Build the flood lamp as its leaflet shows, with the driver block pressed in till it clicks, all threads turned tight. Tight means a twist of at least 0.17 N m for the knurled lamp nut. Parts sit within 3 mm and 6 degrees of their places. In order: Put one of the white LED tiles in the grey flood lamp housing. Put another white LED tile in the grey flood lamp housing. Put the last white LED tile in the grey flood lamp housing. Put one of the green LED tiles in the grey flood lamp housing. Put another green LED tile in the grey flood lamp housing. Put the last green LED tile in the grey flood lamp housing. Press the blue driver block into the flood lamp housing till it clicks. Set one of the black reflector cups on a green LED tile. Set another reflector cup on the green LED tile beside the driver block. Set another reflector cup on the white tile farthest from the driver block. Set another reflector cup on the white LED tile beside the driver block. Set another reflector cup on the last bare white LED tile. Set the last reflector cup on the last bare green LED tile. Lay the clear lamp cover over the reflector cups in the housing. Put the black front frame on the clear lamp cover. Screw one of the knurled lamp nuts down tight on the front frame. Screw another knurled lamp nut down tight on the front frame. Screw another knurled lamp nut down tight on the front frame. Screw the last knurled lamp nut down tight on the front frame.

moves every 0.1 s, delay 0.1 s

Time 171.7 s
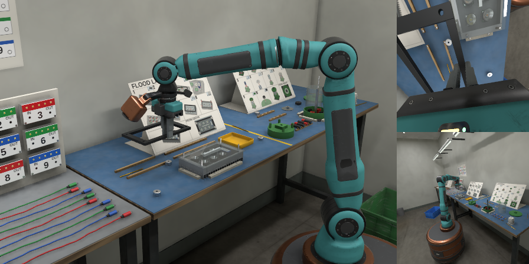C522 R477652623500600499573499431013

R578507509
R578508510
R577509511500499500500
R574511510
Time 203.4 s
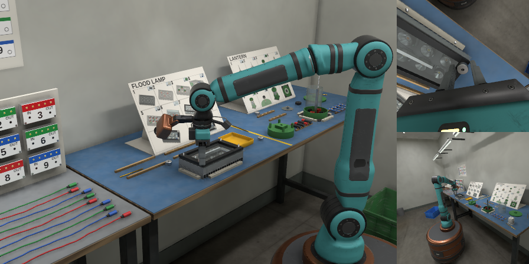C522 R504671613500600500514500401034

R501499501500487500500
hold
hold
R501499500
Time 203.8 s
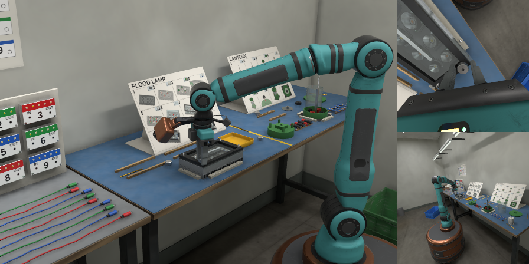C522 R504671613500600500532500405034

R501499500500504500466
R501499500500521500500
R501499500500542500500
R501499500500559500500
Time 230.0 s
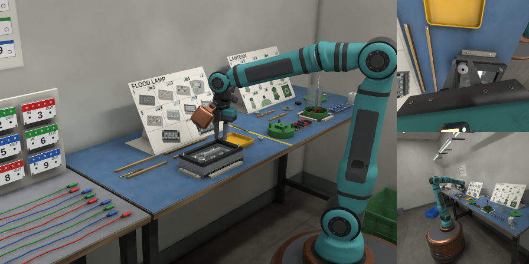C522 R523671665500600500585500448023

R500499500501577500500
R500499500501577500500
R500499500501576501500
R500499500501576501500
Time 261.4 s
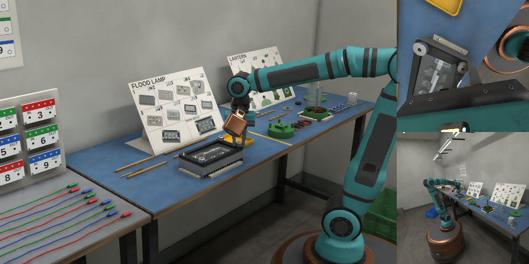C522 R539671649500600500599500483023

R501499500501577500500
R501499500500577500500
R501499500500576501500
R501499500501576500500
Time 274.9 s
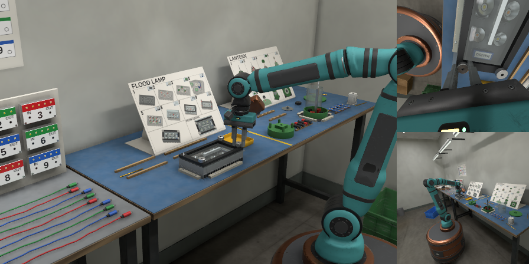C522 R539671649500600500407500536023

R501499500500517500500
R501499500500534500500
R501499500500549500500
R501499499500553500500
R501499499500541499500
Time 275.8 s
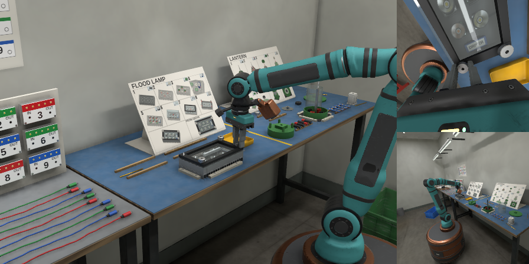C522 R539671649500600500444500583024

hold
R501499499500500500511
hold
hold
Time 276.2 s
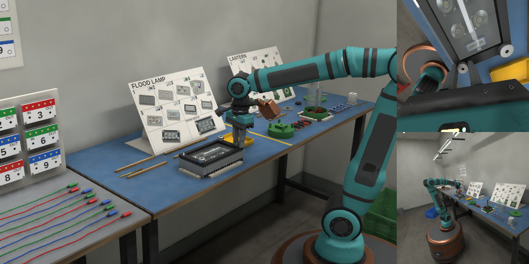C522 R539671649501600500444500583034

hold
hold
hold
R500499500500500501465
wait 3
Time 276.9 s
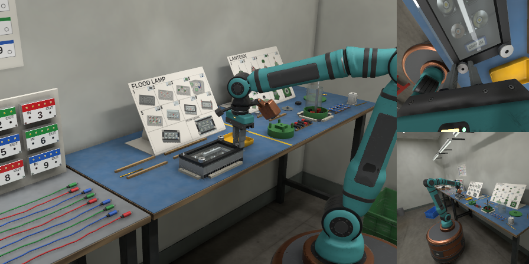C522 R539671649500600500444500583024

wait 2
R501499500500523500500
R501499500500544500500
R501499500500546500500
R501499499500532500500
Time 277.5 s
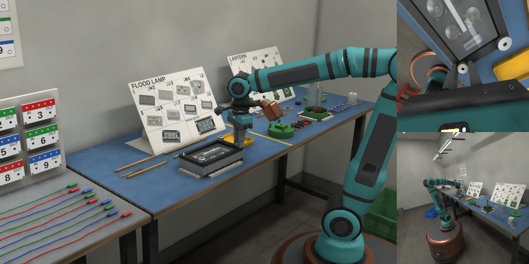C522 R539671649500600500466500594024

hold
hold
hold
hold
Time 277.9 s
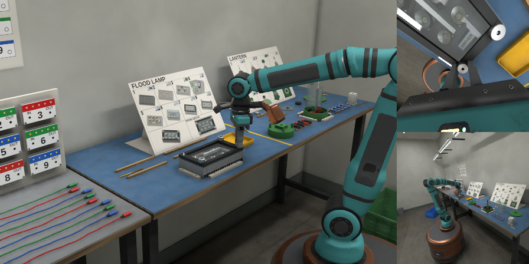C522 R539671649500600500485500599024

R501499500500500500511
hold
hold
hold
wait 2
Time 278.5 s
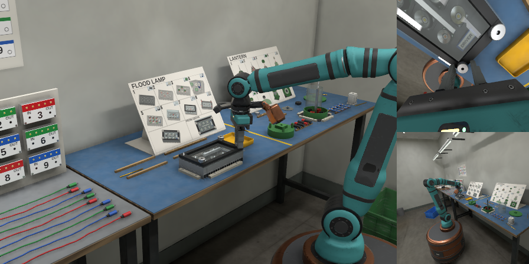C522 R539671649500600500485500599035

R500491499
R501481501500501500500
R504470511500503500500
R508465525500505500500
R512470543500509500500
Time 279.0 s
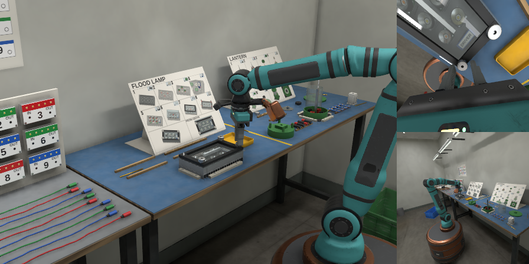C522 R539667650500600500485500599035

R516478557500511500500
R518488567500513500500
R519495571500514500500
R520499573500515500500
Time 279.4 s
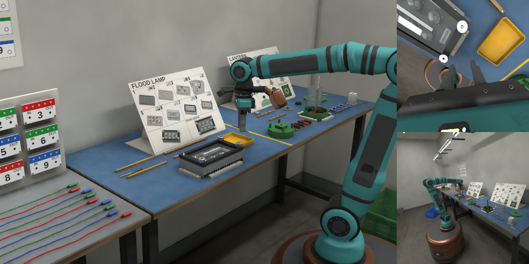C522 R543659665500600499495501600035

R520502573501515500500
R521502573501515499500
R520502573501515499500
R521502573501515499500
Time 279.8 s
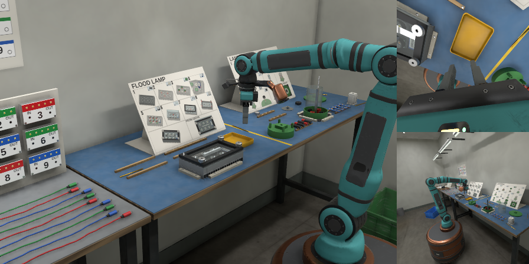C522 R549659687499600499511501599035

R520502573501514500500
R520503573501514500500
R520502573501514500500
R520503573501515499500
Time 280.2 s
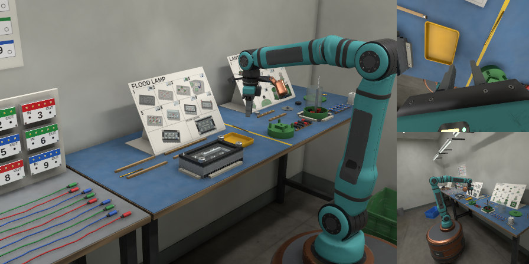C522 R555660709499600499526501597035

R520502573501515499500
R520503573501515499500
R520503573501515499500
R520503573501515499500
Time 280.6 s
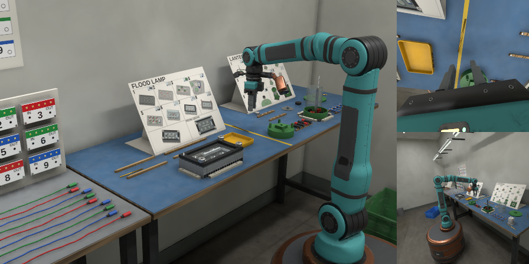C522 R561661731500600499540501591035

R520502573501514500500
R520502573501514500500
R520503572501514500500
R520506572501515499500
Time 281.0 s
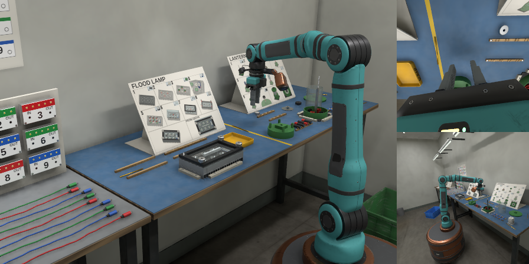C522 R566662754500600499554501584035

R519511570501514499500
R517520562501513500500
R514528552501511500500
R509530534
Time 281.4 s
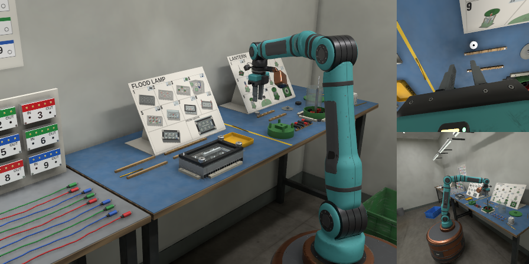C522 R572665775500600499566501575035

R505527518
R501518506
hold
R500503499
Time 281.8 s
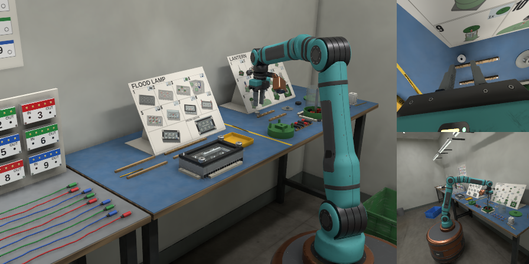C522 R575674784500600499570501571035

hold
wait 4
R499498498
hold
hold
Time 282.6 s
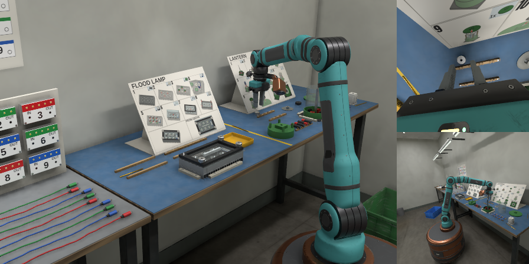C522 R575675784500600500570500571035

R498490498
R497485498
R497490498
R497501498
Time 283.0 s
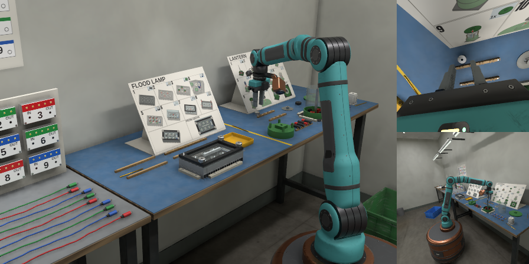C522 R574673784500600500570500571035

R499508498
hold
R500502499
hold
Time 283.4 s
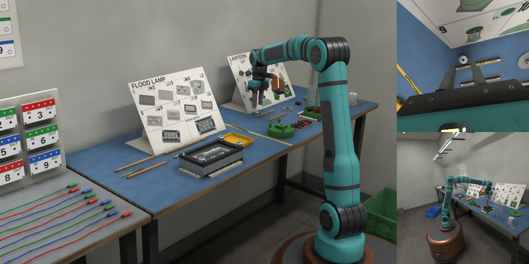C522 R573674784500600500570500571035

hold
R500506499501500500500
R501514499
R501523500
R501527500
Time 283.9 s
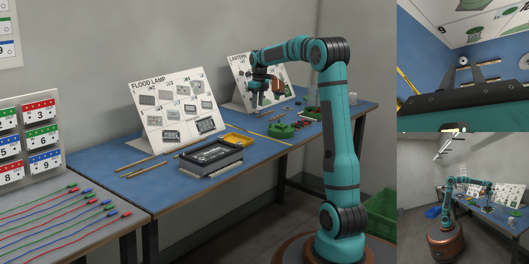C522 R573676784500600500570500571035

R500525500
R500520499
hold
hold
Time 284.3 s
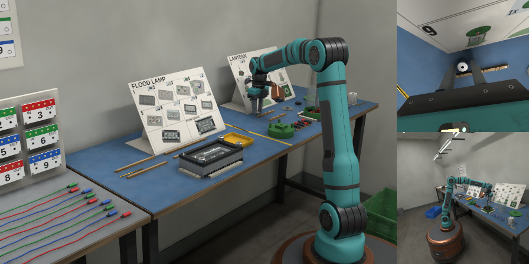C522 R574684784500600500570500571035

hold
hold
R500499499500500500465
hold
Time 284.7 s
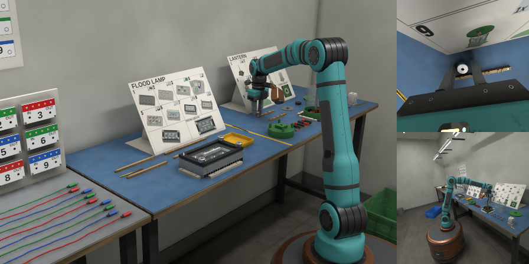C522 R574685784500600500570500571035

hold
hold
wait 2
R500489498
R500478498
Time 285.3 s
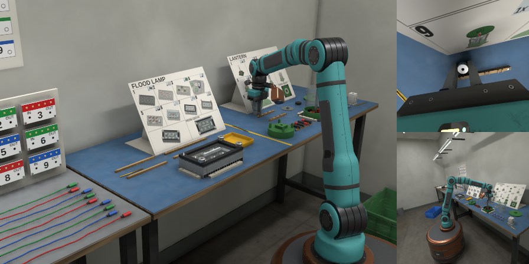C522 R574686784500600500570500571023

R499460496500497500500
R498446491500492500500
R492443478500478500500
R486447463500462500500
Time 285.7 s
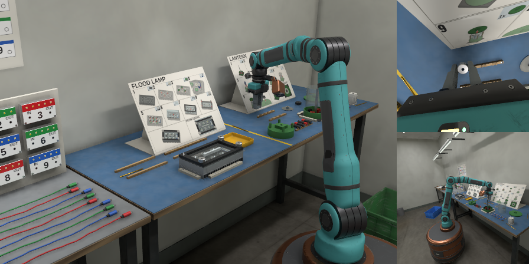C522 R573674783500600500567500574023

R481460449500448500500
R479472442500441500500
R478483439500438500500
R478490438500436500500
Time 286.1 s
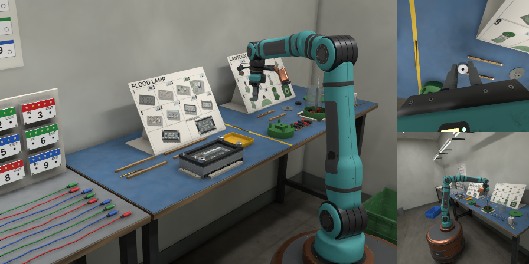C522 R568662769500600500521500598024

R477494438500436500500
R477495437500435500500
R477496438500436500500
R477496438500435500500
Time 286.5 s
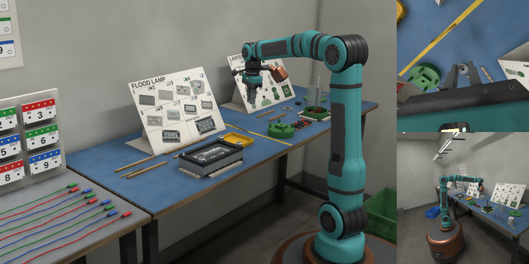C522 R561661750500600500455500589024

R476496438500436500500
R476496438499435500500
R475496439499436501500
R475497440499435501500
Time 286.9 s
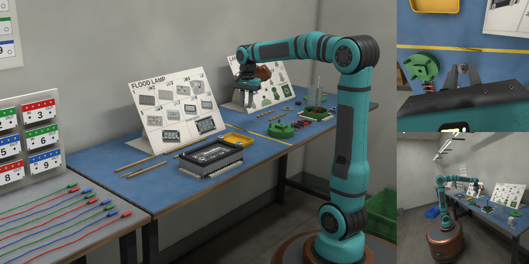C522 R553660732501600500408501540024

R474496440499436501500
R473496441500436501500
R472496441500436501500
R471497442499436501500
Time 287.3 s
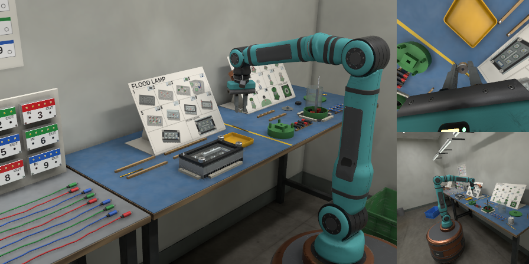C522 R545659714501600500404501472024

R470497442499435500500
R469497443499435500500
R468496443499435500500
R467496444499436501500
